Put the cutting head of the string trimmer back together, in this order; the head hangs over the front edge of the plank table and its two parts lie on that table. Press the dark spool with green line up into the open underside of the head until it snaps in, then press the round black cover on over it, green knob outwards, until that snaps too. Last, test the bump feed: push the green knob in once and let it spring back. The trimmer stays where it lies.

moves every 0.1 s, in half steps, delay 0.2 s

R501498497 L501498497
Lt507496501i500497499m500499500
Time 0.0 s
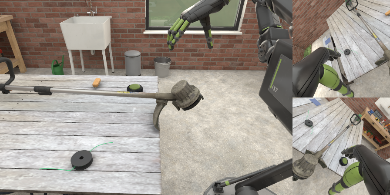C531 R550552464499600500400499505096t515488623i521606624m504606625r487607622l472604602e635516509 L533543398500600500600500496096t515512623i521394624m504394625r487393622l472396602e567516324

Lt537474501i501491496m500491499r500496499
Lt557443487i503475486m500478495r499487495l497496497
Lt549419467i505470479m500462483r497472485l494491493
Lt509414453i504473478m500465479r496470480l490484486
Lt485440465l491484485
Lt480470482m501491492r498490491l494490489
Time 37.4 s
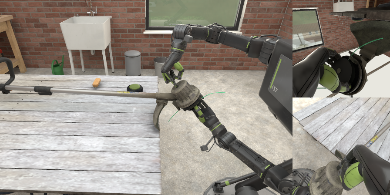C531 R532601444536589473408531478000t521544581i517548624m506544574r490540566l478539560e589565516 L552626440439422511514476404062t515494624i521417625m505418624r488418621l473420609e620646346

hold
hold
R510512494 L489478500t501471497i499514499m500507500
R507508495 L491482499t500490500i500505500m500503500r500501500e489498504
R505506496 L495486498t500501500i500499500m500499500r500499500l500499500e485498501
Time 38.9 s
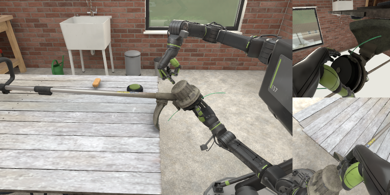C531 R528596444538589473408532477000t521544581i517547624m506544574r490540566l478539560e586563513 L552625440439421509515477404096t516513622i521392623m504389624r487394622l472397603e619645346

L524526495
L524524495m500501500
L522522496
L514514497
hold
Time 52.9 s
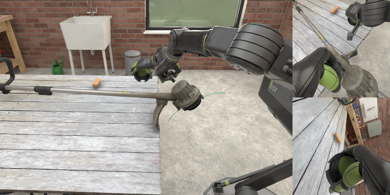C531 R497622516488581557402480508095t515493624i522603625m503603625r487600622l472596607e595571519 L528595443542590515582470451000t521456580i517452624m506457574r490460566l478461560e556533353

R570494475545474506500e549502522
R574498470546474508500e542504516
R575500467543476511500
R580506463542476514500
R583510460542476516500
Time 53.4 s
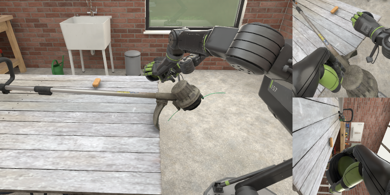C531 R515619510467551580406476476095t515492624i522603625m503602625r488600622l472596607e608572524 L528595443542590515582470451000t521456580i517452624m506457574r490460566l478461560e556533353

R586514456542474516500
R590516455541474518500
R594518453538472520500
R596518448535470523500
R601520444533468524500
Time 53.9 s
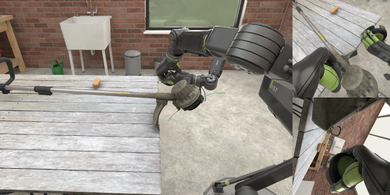C531 R537622498442512580420477445095t515492624i522603625m503602625r488600622l472596607e617577526 L528595443542590515582470451000t521456580i517452624m506457574r490460566l478461560e556533353

R602522442531466525500e516532498
R603522439529464525500i497475504m502480500e522538496
R600522438525464527500e517542494
R590524433521462528500e506548489
R578528429520462531500e502556484
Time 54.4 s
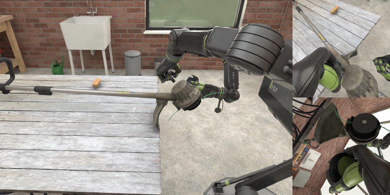C531 R563626481420477556447480417095t515492624i521603625m504602626r488600622l472596607e623586525 L528595443542590515582470451000t521456580i517452624m506457574r490460566l478461560e556534353

R565530424517462532500
R551530421514464535500
R534532416509464540500
R520532413505466541500
R502528416501472540500
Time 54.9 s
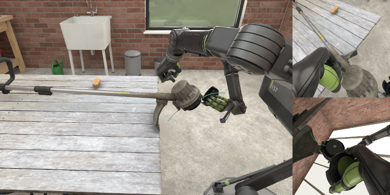C531 R579633459419446523485482403095t515492624i521603625m504602626r488600622l472596607e619603518 L528595443542590515582470451000t521456580i517452624m506457574r490460566l478461560e556534353

R487520421497476537500
R480512437496480529500
R481508451498486522500e461530459
R489502472501494513500
hold
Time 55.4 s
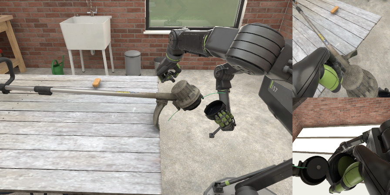C531 R577637441436424508512480403095t515492624i521603625m504602626r488600622l472596607e608618505 L528596443542590515582470451000t521456580i517452624m506457574r490460566l478461560e556534353

hold
hold
hold
R479498502499498498500 L501500502
R456496504499496498500 L501502504501498497500e495514504
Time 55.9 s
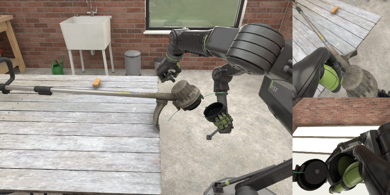C531 R576637439437422507513480403095t515492624i521603625m504602626r488600622l472596607e607618504 L528595443542590515582470451000t521456580i517452624m506457574r490460566l478461560e556534353

R440494506501496497500 L500504506e493520505
R432490507500496496500 L500504504499498498500e493520505
R436484505 L502504506499498498500e494516507
R448478503t501545501i497475504r502491501 L502504506e494516507
R465478503 L502502506499498498500e497516508
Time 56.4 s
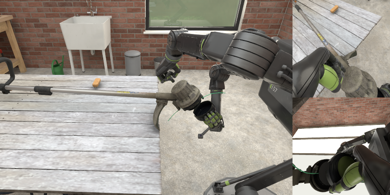C531 R561636441435424506515480403095t515492624i521603625m504602626r488600622l472596607e602615504 L528597445543589515582468452000t521456580i517452624m506457574r490460566l478461560e555538354

R477480502 L503502503e496516506
R489486500
L502498499
hold
hold
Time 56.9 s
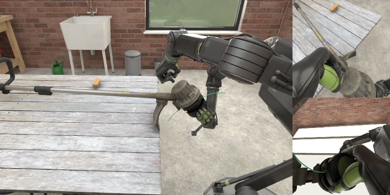C531 R555632442435424506515480403095t515492624i521603625m504602626r488600622l472596607e600612505 L528598446544588515582467453000t521456580i517452624m506457574r490460566l478461560e554540355

hold
L506502498
L509506496e496512495
L509506496e494516496
L509506496e494516496
L510504498e496512495
L510506498e496514495
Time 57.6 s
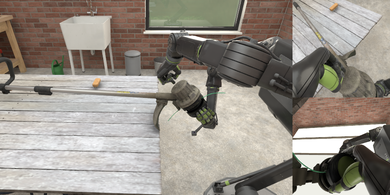C531 R555632442435424506515480403095t515492624i521603625m504602626r488600622l472596607e600612505 L529599446544588515582467453000t521456580i517452624m506457574r490460566l478461560e553543354

L509506496e496514495
Rt499544501i497476504m501479500 L509506496e496514495
L509506496e495514498
L510508498e496514495
L501498497i499497501e501500502
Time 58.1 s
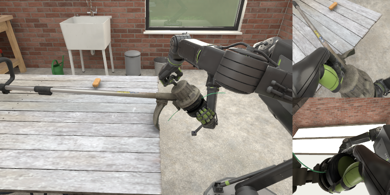C531 R555632442435424506515480403095t515492624i520603625m504602626r488600622l472596607e600612505 L531602445544589515582467453000t521456580i517452624m506457574r490460566l478461560e551546352

hold
hold
Li500502500
hold
hold
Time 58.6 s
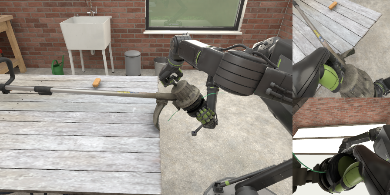C531 R555632442435424506515480403095t515492624i520603625m504602626r488600622l472596607e600612505 L531602445544589515582467453000t521456580i517450625m506457574r490460566l478461560e551546353

Li500502500
R499494498
R497490499
R494488500 Li500499501
R494488500 Li500498501
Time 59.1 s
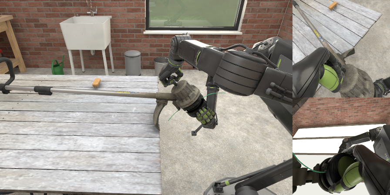C531 R555632442435424506515480403095t515492624i520603625m504602626r488600622l472596607e600612505 L531602445544589515582467454000t521456580i517453624m506457574r490460566l478461560e552546353

R493488498 Li500499500
R493486498
R504498499 Li500501500
Li500502500
hold
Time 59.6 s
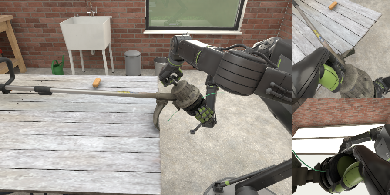C531 R553630442436424505515480403095t515492624i521603625m503602626r487600622l472596607e599611506 L531602445544589515582467453000t521456580i517452624m506457574r490460566l478461560e552546353

Li500499500
R501498497 Li500498501
Rt498544501i498477504m503479500r502490501 Li500498501
R503498497
R506502498
R507504495
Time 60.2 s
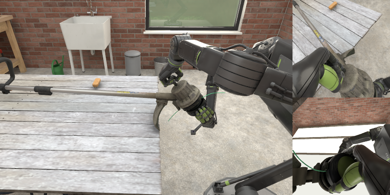C531 R554631442435424506515480403095t514492624i521603625m503602626r488600622l472596607e600611506 L531602445544589515582467454000t521456580i518452625m506457574r490460566l478461560e552546353

R504504494502502499500
R502500493
R500498496
hold
hold
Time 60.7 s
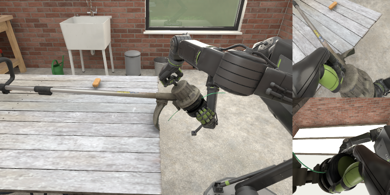C531 R555632441435424506514480403095t514492624i521603625m504602626r488600622l472596607e600612505 L531602445544589515582467454000t521456580i518453624m506457574r490460566l478461560e552546353

R500496500 Li499499500
R498492501
R496490500501498502500
R496490500t500543501i497478504
R496490500500500500500
R496490500 Li500498501
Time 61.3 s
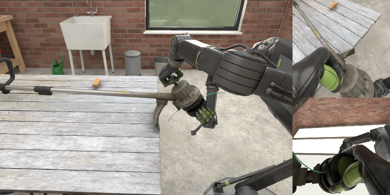C531 R554631442435424505515480403095t514492624i521603625m504602626r488600622l472596607e599611506 L531602445544589515582467453000t521456580i517454624m506457574r490460566l478461560e552546353

R495492498
hold
R501496497
hold
hold
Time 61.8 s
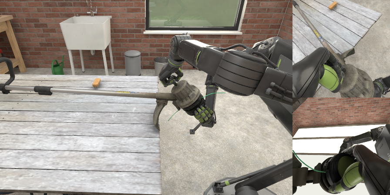C531 R552629442435424506515480403096t515492624i521604625m504602626r488600622l472596607e599611506 L531602445544589515582467453000t521456580i518452625m506457574r490460566l478461560e552546353

R500498500506506500500
R500498500510512498500
R497492499508510499500
R493486498
R489484500 L506500498
R489484500 L507504497e497510499
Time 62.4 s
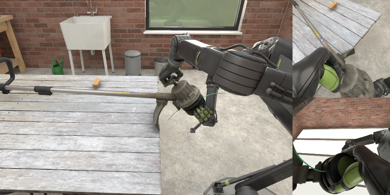C531 R552629442435424506509485401096t515492624i521604625m504602626r488600622l472596607e600609508 L531602445544589515582467454000t521456580i518452625m506457574r490460566l478461560e552546353

R489484500 L507506497e495518498
R489484500 L509508496e495520498
R485478499 L514510497i499500500e496518500
R481474501 L514512497e497518497
Rt503549500i500473504m500483499r500495501 L515514499
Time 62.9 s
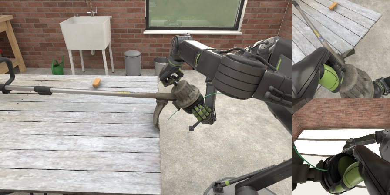C531 R550627442434425505509485402096t514492624i520604625m504602626r488600622l472596607e600608509 L531602445543589516583468454000t521456580i517452625m506457574r490460566l478461560e551549351

hold
R482476503 Li500502499
hold
Rt501536502i499481503m501487500r500496501
R485480501t500512502i500494501m500495500r500499500 L515512499
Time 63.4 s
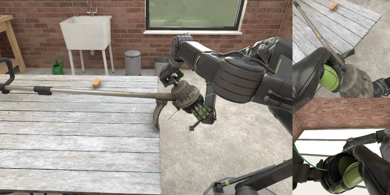C531 R550626442434425506509485402094t514493624i522602625m503602625r487601622l472596607e600608509 L531602445543589517583469454000t521456580i517451625m506457574r490460566l478461560e550550351

R489484500t500499500i500501500m500501500r500501500l500501500 L511508500i500504499
R494488500t500497500i500503500m500503501r500503500l500503499 L509506501
R497494499t500496499i500504499m500505499r500503500l500503499 L506504500
R500496500t501489495i500515491m500515492r500516493l499516490 L506502500i500502499
R502496499t501481488i499517488m501517489r500519489l500518488
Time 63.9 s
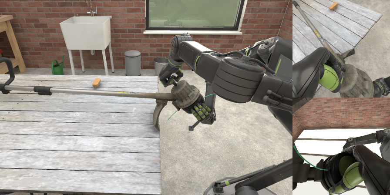C531 R549626442435424506509485402096t514487622i522608623m503606626r487603622l472598606e600608508 L531602445543589516583468454000t521456580i517452624m506457574r490460566l478461560e550550352

Ri499518486m501512492
R506502498t500493494i500508492
R512510498t500501500i500499500l500504496
R518518497l499504496 Li500499500
R522520496l499504496
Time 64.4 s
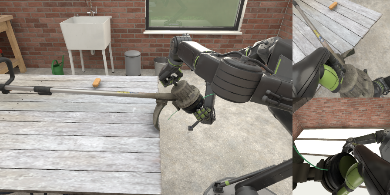C531 R550626442435424506509485402096t515469612i521627610m504622615r487623611l472615594e600608508 L531602445544589516583468454000t521456580i517454624m506457574r490460566l478461560e550550352

R524520495
R522522496
R520520497
R514512497 Li499499501
R506502498 L508500499
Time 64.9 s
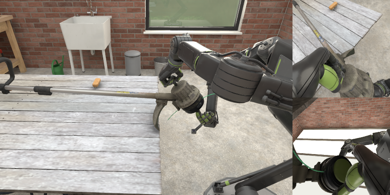C531 R555633442435424506509485401096t515471613i521623613m504622615r487623611l472617593e602612506 L531602445544589516583468454000t521456580i518454624m506457574r490460566l478461560e550550352

Li499498500
hold
Li499497501
Rt516511506i501503498m500502500 Li499496502
Rt548539505i503510493m500507499r500505499l499502498 Li500501500
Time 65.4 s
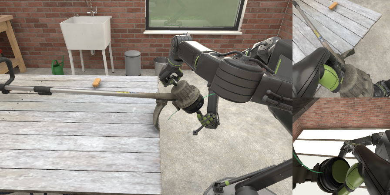C531 R556634441435424506509485402096t515471613i521623613m504622615r487623611l472617593e602613506 L531602445544589516583468454000t521456580i517451624m506457574r490460566l478461560e550550352

Rt562570491i504510493m500521494r498511495l496503497 Li500501500
Rt546591469i504513490m500526489r496517490l492505495 Li500503499
R501498497t502591458i503510491m500518491r496516489l491504496
Rt476565467i502507493l492504494 Li500503499
Rt479532482i501504496m501503497r499502498l496501498
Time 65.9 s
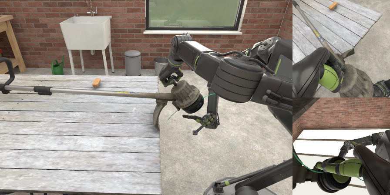C531 R556634442435424506509485402073t586555598i526637603m504648607r484638603l466620590e602613506 L531602445544589516583468454000t521456580i517451625m506457574r490460566l478461560e550550352

Rt491507498i497495506m500495505l498502497
Rt496486511i491464525m499459521r501475516l500493506
Rt487471516i490431529m500411509r504425515l505459516 Li500503499
Rt474460509i495419516m502406470r507403479l513427498
Rt466460495m503440453r506429451l515432467 Li500504499
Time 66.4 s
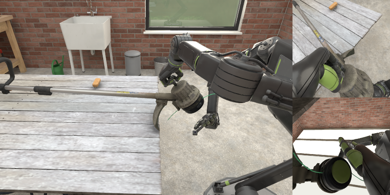C531 R556634441435424506509485402014t560593583i520620617m503624621r483627611l461615594e602613506 L531602445544589516583468454000t521456580i517451625m506457574r490460566l478461560e550550352

Rt476473491i500472497r503473456l504464458
Rt487485496i500485497r501497481l505492472
Rt496496497i500491498m500499494r500500494l503500490
Rt497496498i501492498l501500496
R504490505i501491497m500500497
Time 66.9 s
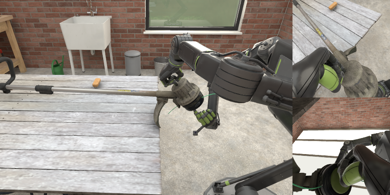C531 R556634441435424505509486401000t524547582i516556627m506543578r490540568l477539562e602613506 L531602445544589516582467454000t521456580i518454624m506457574r490460566l478461560e550550352

R512484510i502490497
R511480513t499499500i502490497
R501480508i502491497 Li499500500
R491480505 Li500499500
R484478502i500496498 L505504496
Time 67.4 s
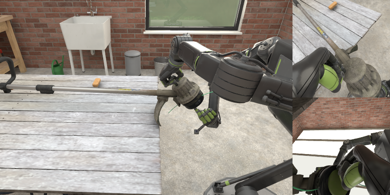C531 R558632443435424505509486401000t521544580i518544623m506543575r490540566l477539560e603611508 L532602445544589515582467454000t521456580i518454624m506457574r490460566l478461560e550550352

R479474502i499501500 L505506496i499498500
R478472504 L509508495e497512499
R479470506i499504502 L513510495i499498501e496518500
R481470505i498508504 L516514496i499498501e496518501
R481472505i497512507 L515516494i499498501e497520497
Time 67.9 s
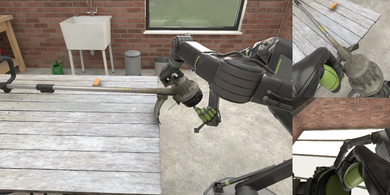C531 R557631443434425505509485402000t521543581i520533617m506543575r490540566l477539560e603610509 L532602446543589517583468454000t521456580i517453624m506457574r490460566l478461560e550552351

L514518492i500501500e497516499
Ri496518509 Le499508503
Li500503499
Ri495522510
R479472506i495521510 L515520494i500504499
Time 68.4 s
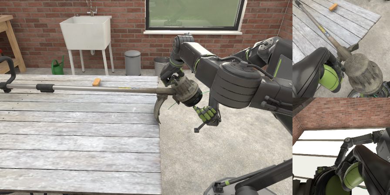C531 R557630443433426505509485402000t521543581i520531616m506543575r490540566l477539560e603610509 L532601446543589517583469454000t521456580i517450625m506457574r490460566l478461560e550553351

Ri495522510 L515522494
R476470505 L517522494i500504499
R476468505i495522508
Ri495521507
Ri495523507 Li501505498
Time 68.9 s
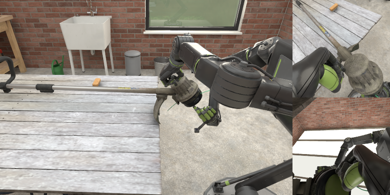C531 R557631443433426505509485402000t521542581i520535619m506543575r490540566l477539560e603610509 L531602445542589518584469454000t521456580i517450625m506457574r490460566l478461560e550553350

Ri495523507 Li501506498
Ri495524507
R477470502i495526507
R484478502i494527507 L518516502i501507498
R493488498i494527507e488496496 L512510504
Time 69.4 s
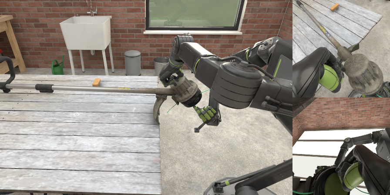C531 R557631443433426505509485401000t521542581i519538621m506543575r490540566l477539560e603610509 L531601445542589517584470455000t521456580i517450625m506457574r490460566l478461560e550553350

R500498496i495525505 L507502506
R516516496i496518502 L502492506
R522520502i500497499 L501484508
R520514512i501491498 L499480513i500503499
R510506531i502490498 L506484526i500499500
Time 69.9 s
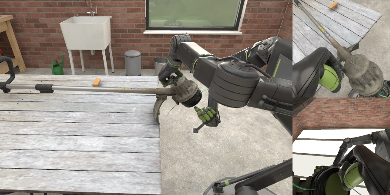C531 R558632443435424506509485402000t521544580i515563628m506543575r490540566l477539560e603612507 L530601446544588515582467454000t521456580i518456623m506457574r490460566l478461560e550553353

R503502546i501494498 L514486535
R501500549 L518488536
R502498540i500499500 L518490530i500498501
R503498520 L512494515
L503496503
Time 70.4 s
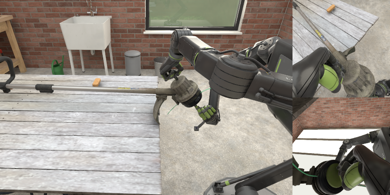C531 R560634453435424505509485402000t521544580i518546624m506543575r490540566l477539560e606609511 L533598454544588515582467454000t521456580i518456623m506457574r490460566l478461560e552551361

Li499498501
hold
L504498499
R497492499 L507502497
R492486501 L509504496
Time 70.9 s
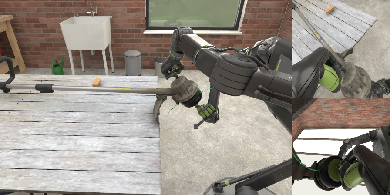C531 R560634455435424505509485401000t521544580i517548625m506543575r490540566l477539560e606608511 L534598455544588515582467454000t521456580i517453624m506457574r490460566l478461560e553551362

R489486500 L507506497
R487484501 L507504497
R486482503 L507504495
R484480504 L507508497
R484480504 L507508497i500499500
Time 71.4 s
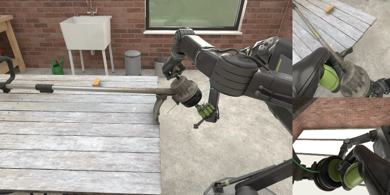C531 R560633455434425505510486401000t521544580i518545624m506543575r490540566l477539560e606607512 L535599455544589516583468454000t521456580i517453624m506457574r490460566l478461560e552552361

Li500498501
Ri499505502
Ri499506502 Li499497501
Ri499507502
R484482502 L509510496
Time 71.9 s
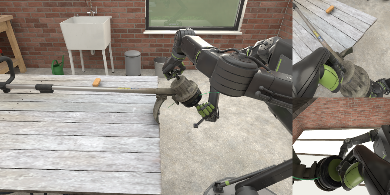C531 R559633455434425504510486402000t521544580i518543623m506543575r490540566l477539560e606607512 L535599455543589516583468454000t521456580i518453624m506457574r490460566l478461560e552552361

R482480503i499506502 L511512496
R482478503i499507503 L513516495
R480476503i499508503 L514518497
Ri498509503
Ri498512504 L514518497
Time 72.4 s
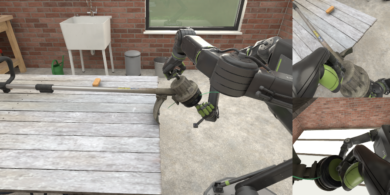C531 R559632455434425504510486402000t521544580i518543623m506543575r490540566l477539560e606606512 L535598455543589517583469454000t521456580i517452625m506457574r490460566l478461560e552552360

Ri498513504 Li500499500
hold
Ri498514504
R485484501i497515504 L512514498i499497501
R489488500 L512512498
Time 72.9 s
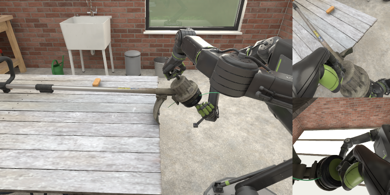C531 R559632455434425504510486401000t521544580i518545623m506543575r490540566l477539560e606606512 L535599455543589517583469454000t521456580i517453624m506457574r490460566l478461560e552552360

R493490498i497514504 L510510498
R495490498i497514504 L510508498
R493488494i497514503 L509508496
R494486490 L509508490
R493486481i498513503 L510508481
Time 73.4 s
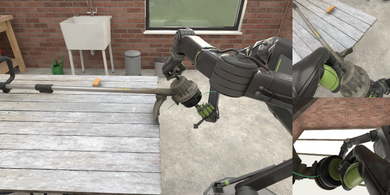C531 R559634455434425505509486401000t521544580i517548625m506543575r490540566l477539560e606608511 L535599454543589516583468454000t521456580i517453624m506457574r490460566l478461560e552552360

R493486475 L509508473
R491488471 L509510469
R492488469i498508502 L509510467
R494488468 L509510467
R495488470 L511512466
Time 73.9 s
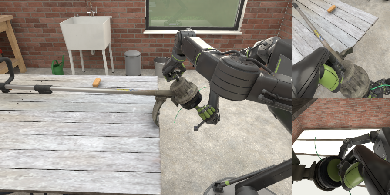C531 R559633449435425505509486401000t521544580i516553626m506543575r490540566l477539560e605610510 L534598449543589517583469454000t521456580i517450625m506457574r490460566l478461560e551551354

R494488474i499507501e486504490 L512512470i500501499
R496490478i499505501 L512512474
R496490484i499503501 L512512480
R496490491i500501501 L514512486
Li500502499
